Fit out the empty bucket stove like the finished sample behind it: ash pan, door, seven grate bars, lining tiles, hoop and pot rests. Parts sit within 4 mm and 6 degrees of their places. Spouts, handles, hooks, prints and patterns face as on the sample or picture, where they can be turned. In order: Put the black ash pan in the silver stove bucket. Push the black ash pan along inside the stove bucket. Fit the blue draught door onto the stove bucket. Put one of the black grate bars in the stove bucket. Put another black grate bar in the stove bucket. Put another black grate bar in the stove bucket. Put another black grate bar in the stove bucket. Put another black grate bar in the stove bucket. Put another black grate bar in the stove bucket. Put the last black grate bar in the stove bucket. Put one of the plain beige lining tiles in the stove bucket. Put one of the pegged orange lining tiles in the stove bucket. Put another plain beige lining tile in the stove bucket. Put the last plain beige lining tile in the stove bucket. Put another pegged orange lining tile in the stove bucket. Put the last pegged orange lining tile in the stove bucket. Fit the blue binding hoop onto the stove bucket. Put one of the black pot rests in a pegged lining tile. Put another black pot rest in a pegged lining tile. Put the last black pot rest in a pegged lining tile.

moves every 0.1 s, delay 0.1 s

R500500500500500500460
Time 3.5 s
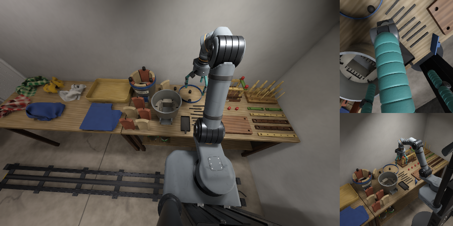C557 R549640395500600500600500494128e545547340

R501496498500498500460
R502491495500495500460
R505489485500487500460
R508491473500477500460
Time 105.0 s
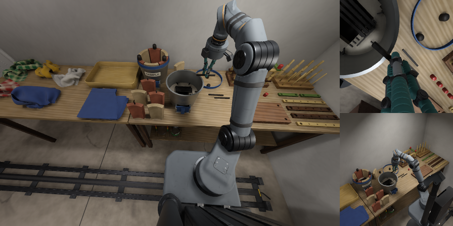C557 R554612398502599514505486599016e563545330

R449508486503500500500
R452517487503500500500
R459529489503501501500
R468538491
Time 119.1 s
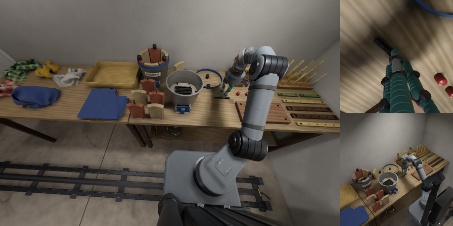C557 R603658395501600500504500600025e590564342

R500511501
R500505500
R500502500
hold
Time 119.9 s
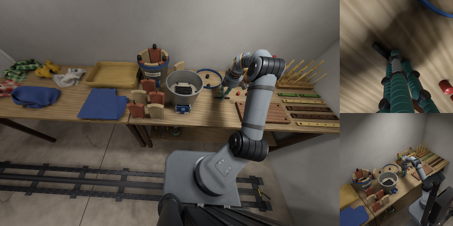C557 R603663395501600500504500600018e590565343

hold
hold
hold
R500499500
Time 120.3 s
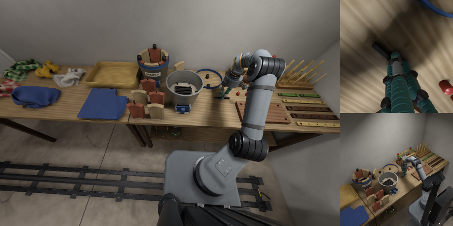C557 R603663395501600500504500600016e590565343

R500495500
R500490500
R500486500
R500485500
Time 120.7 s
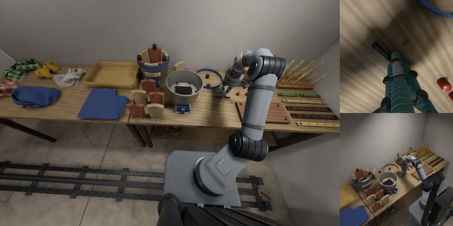C557 R603659395501600500504500600016e590563342

R500489500
hold
hold
hold
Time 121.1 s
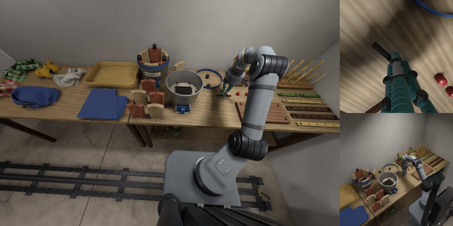C557 R603656395501600500504500600016e590562341

hold
R499493500
R499483500
R497469499
R494458498e495488491
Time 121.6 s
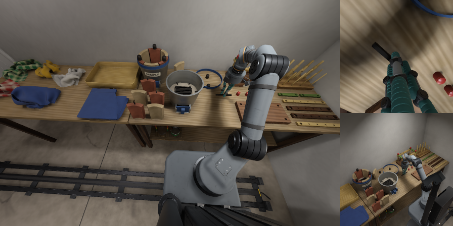C557 R602651395501600500504500600016e589559340

R488452498500500500500e491486489
R482451497501500500500e488485489
R474454496502500500500e484483488
R466458495502500500500
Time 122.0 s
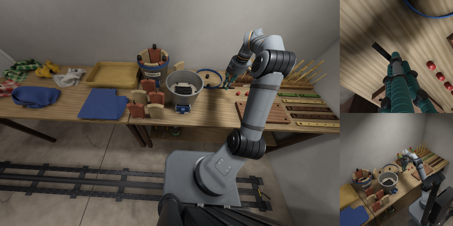C557 R596631394501600502504498600016e584552334

R459466494502501500500
R454473493503501500500
R451480492503500500500
R449485491503500501500
